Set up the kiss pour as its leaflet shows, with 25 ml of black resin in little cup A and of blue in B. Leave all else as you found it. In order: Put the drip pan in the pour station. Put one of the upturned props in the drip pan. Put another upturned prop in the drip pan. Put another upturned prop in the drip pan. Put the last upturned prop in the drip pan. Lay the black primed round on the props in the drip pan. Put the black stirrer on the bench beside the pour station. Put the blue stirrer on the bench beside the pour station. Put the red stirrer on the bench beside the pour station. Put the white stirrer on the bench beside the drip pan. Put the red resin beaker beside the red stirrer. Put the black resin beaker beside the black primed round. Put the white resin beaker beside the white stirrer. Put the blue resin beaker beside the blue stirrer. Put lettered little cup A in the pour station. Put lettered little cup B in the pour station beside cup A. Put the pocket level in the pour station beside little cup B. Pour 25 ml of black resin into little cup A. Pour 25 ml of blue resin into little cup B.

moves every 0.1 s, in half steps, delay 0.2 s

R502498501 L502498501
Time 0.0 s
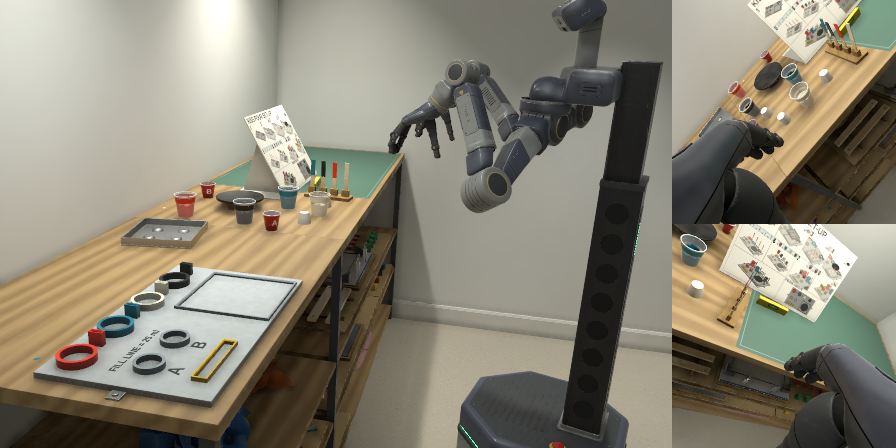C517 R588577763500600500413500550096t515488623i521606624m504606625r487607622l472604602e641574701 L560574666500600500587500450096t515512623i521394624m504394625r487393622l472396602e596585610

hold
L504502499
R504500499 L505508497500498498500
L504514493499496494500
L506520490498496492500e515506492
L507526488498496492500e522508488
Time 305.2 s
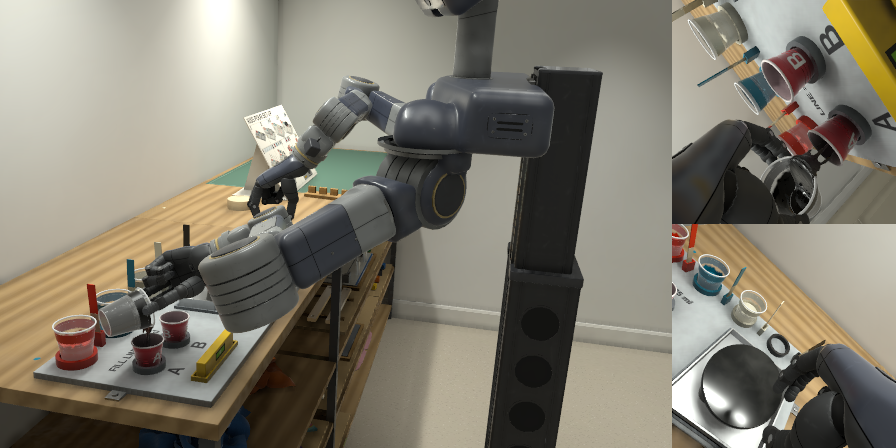C517 R476592554500600500401500513033t515523625i524571626m507570625r490540566l479539559e518536628 L431606477432530433558465426050t515487624i524421625m506421625r490458556l478458551e481568416

hold
hold
hold
hold
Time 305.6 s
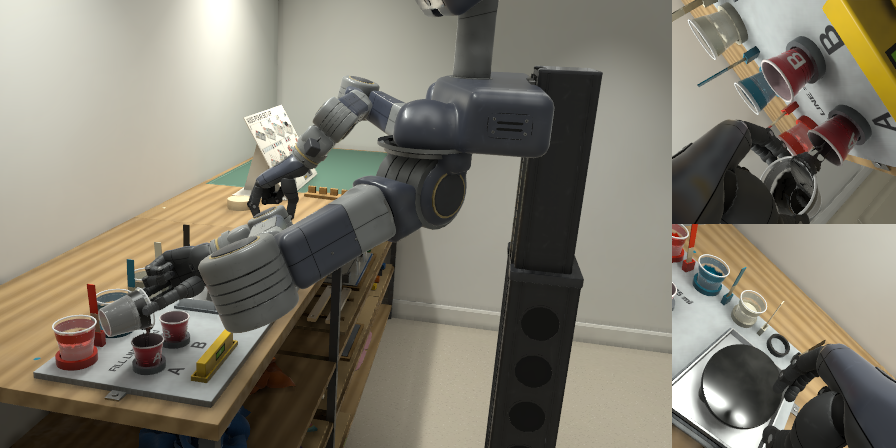C517 R476592554500600500401500513033t515523625i524571626m507570625r490540566l479539559e518536628 L431606477432530433558465426050t515487624i524421625m506421625r490458556l478458551e481568416

hold
hold
L502500500501500498500
L499500496510500489500t501489499i498505500m501506498r499499499
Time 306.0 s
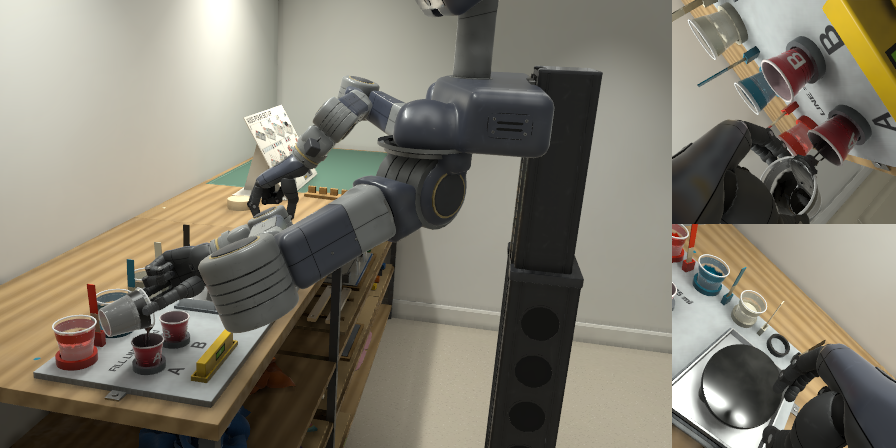C517 R476592554500600500401500513033t515523625i524571626m507570625r490540566l479539559e518536628 L431606477433530433558465426050t515487624i524421625m506421625r490458556l478458551e481568416

L496498493517500479500
L494496491522500474500
L494498491522500474500
L494498493523500476500
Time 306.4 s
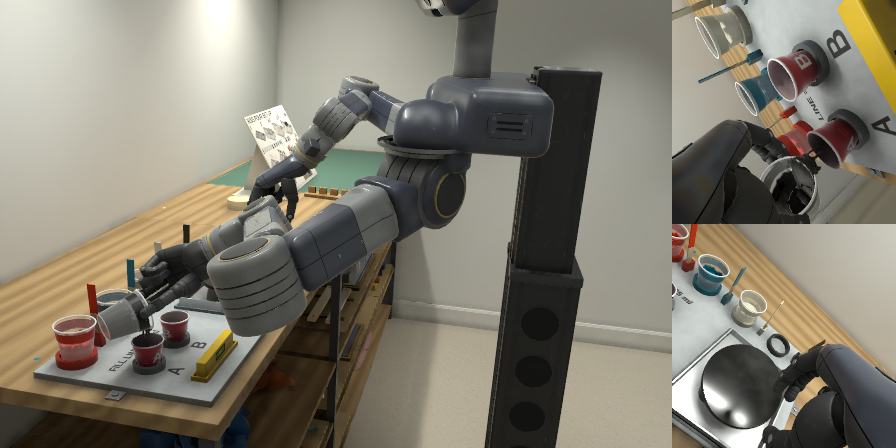C517 R476592554500600500401500513033t515523625i524571626m507570625r490540566l479539559e518536628 L430606476437543436554466423051t516487624i523421625m507421625r490457556l478458551e484568413

L494498493523500476500
L494498493524500473500
L494498493524500473500e517490485
L494498493522500474500
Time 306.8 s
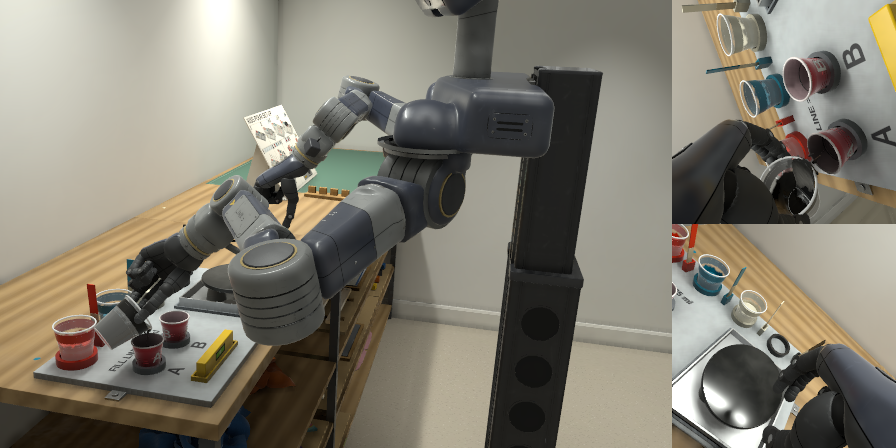C517 R476592554500600500401500513033t515523625i524571626m507570625r490540566l479539559e518536628 L429607474449568447547470417050t516487624i522421626m507422625r489457556l478458551e491567407

L494498493522500474500
L495500495522500474500
L497502497523500476500
L499500496515500486500
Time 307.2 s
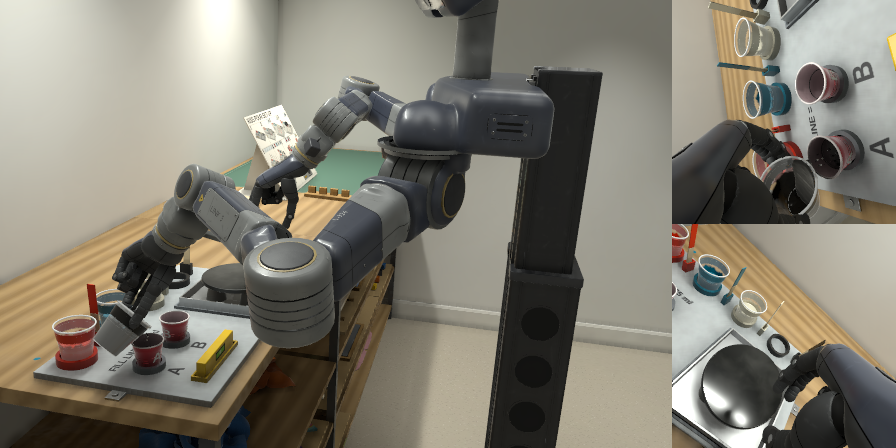C517 R476592554500600500401500513033t515523625i524571626m507570625r490540566l479539559e518537628 L428608474462583458543475413050t516487624i522421626m507422625r489457556l478458551e493566405

hold
L502498501
hold
hold
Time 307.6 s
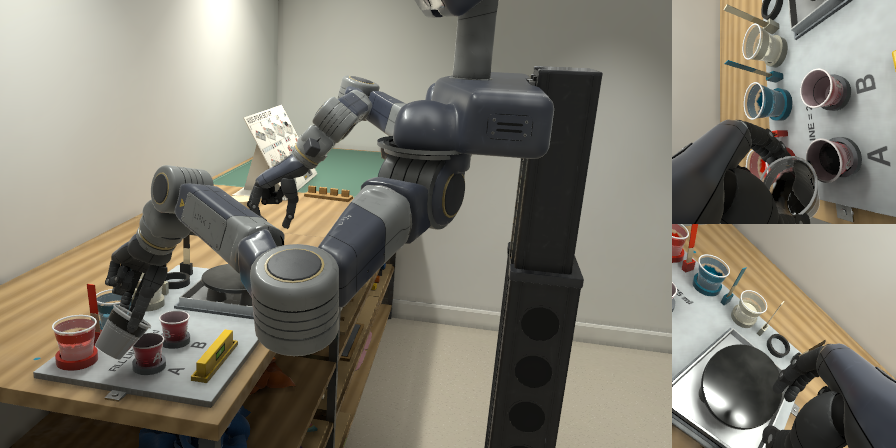C517 R476592554500600500401500513033t515523625i524571626m507570625r490540566l479539559e518537628 L428608473470589466540479411050t516487624i522421626m507422625r489457556l478458551e495567404

hold
L502500500
Lt499488498i500505499m500506499
hold
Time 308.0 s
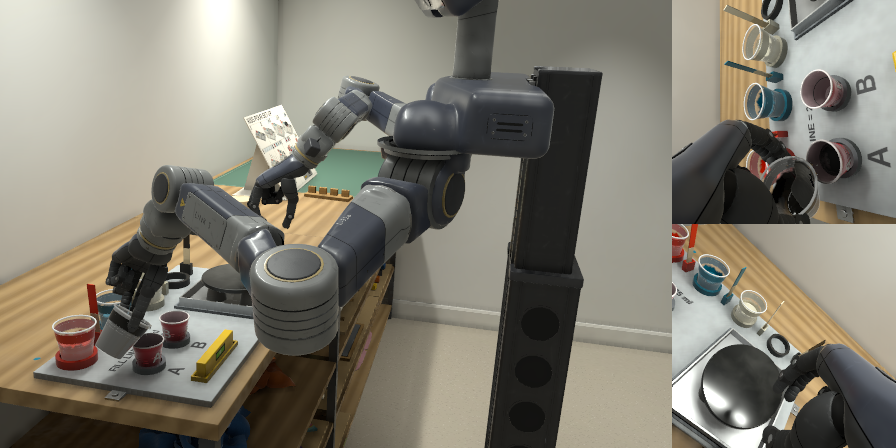C517 R476592554500600500401500513033t515523625i524571626m507570625r490540566l479539559e518537628 L428608473470589465540479411050t516487624i522421626m507422625r489457556l478458551e495567404

L502500501
hold
hold
hold
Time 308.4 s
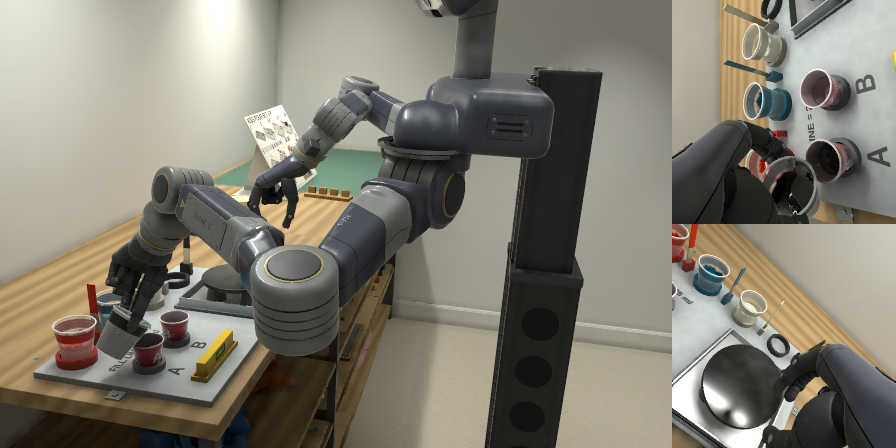C517 R476592554500600500401500513033t515523625i524571626m507570625r490540566l479539559e518537628 L428609473470589465540479411050t515487624i523421625m507421625r489457556l478458551e495568404

L496488484509498487500
L490478467519496477500
L487476464522496474500t501489499
L488480470524498473500
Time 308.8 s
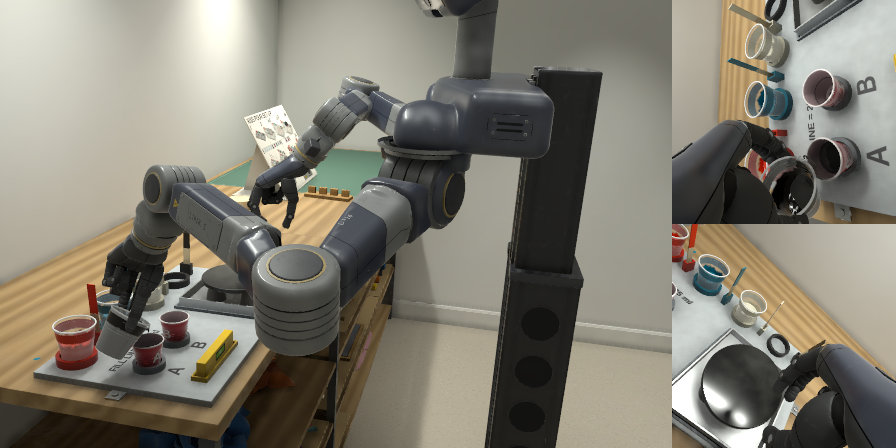C517 R476592554500600500401500513033t515523625i524571626m507570625r490540566l479539559e518537628 L427607470479593471540482410050t515487624i523421625m507421625r489457556l478458551e496568404

L489482472524496473500
L489484474524496473500e489498507
L489484474524496471500
L489482472524496471500
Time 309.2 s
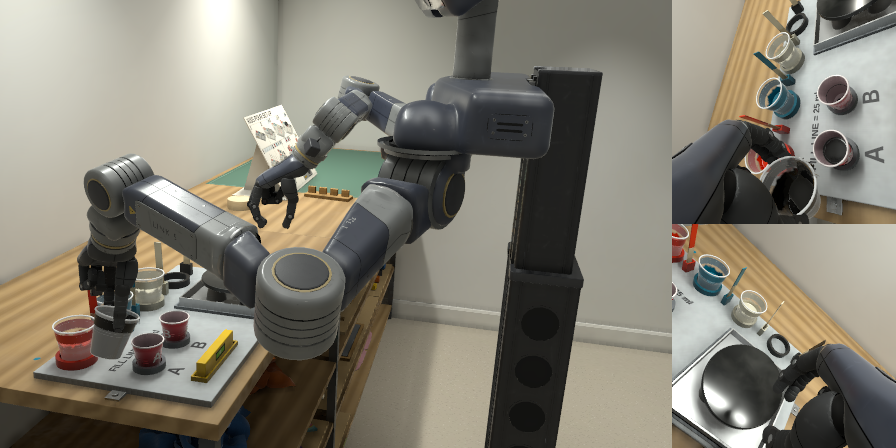C517 R476592554500600500401500513033t515523625i524571626m507570625r490540566l479539559e518537628 L425604465496599487540489409050t515487624i523421625m507421625r489457556l478458551e495569404

L488482468522496474500
L490482467519496477500
L495488479513498484500
L500494494
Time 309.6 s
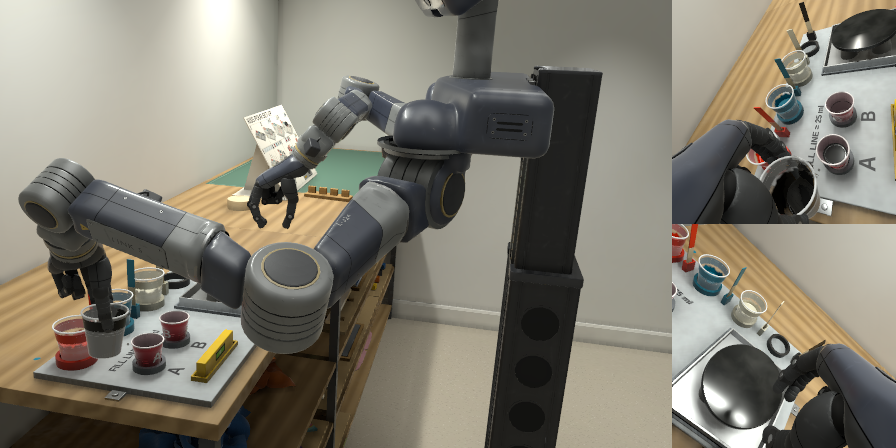C517 R475592554500600500401500513033t515523625i524571626m507570625r490540566l479539559e518536628 L422600459517598505541497409050t515487624i523421625m507421625r489457556l478458551e492568406

hold
hold
hold
hold
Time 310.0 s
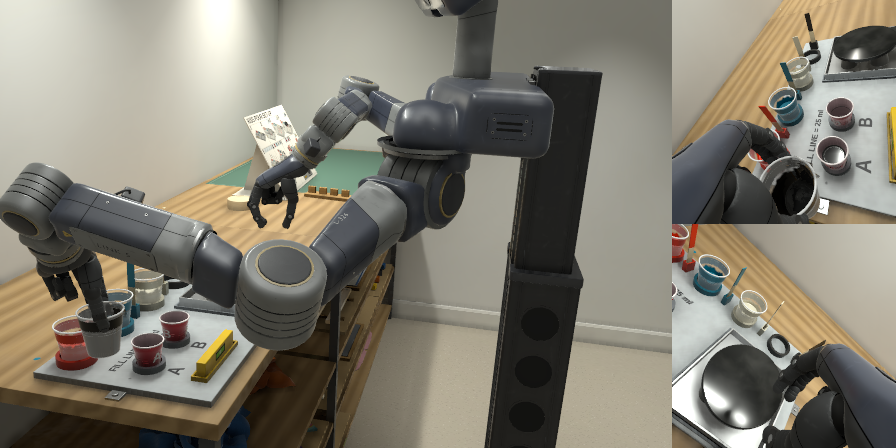C517 R476592554500600500401500513033t515523625i524571626m507570625r490540566l479539559e518536628 L422599457522597509541499409050t515487624i523421625m507421625r489457556l478458551e490568407

hold
hold
hold
hold
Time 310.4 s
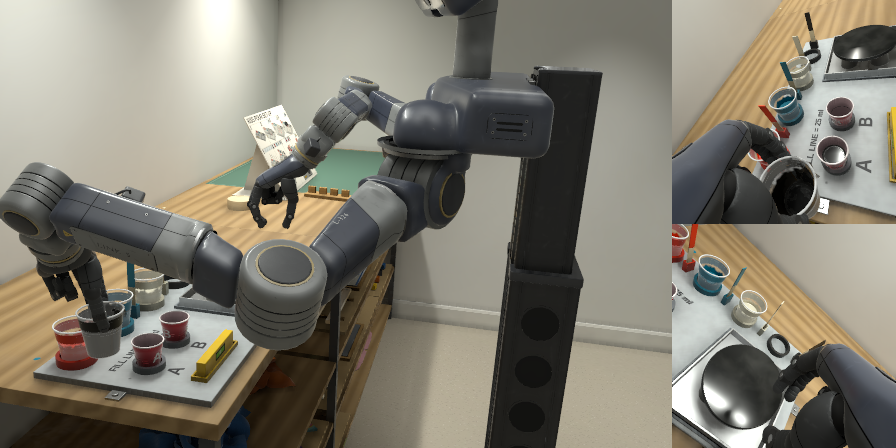C517 R476592554500600500401500513033t515523625i524571626m507570625r490540566l479539559e518536628 L422599457522597508541499409050t515487624i523421625m507421625r489457556l478458551e490568407

hold
hold
hold
hold
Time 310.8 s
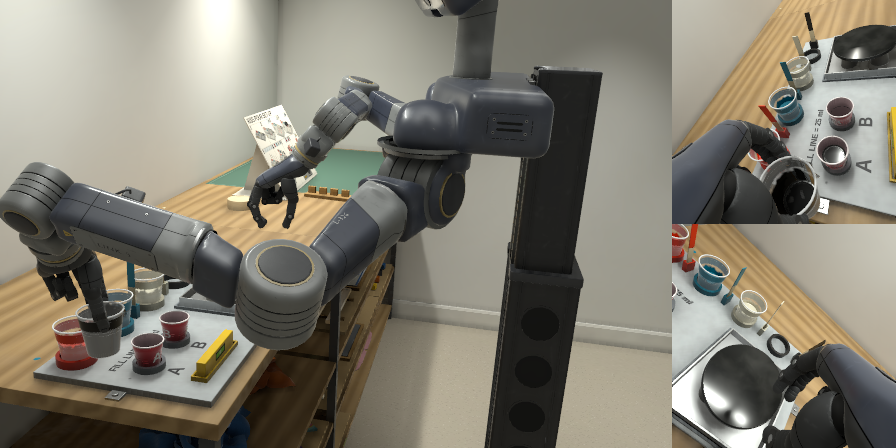C517 R476592554500600500401500513033t515523625i524571626m507570625r490540566l479539559e518536628 L422599457522597508541499409050t515487624i523421625m507421625r489457556l478458551e490568407

hold
Lt502489499i500505500m499506499
hold
L502496501
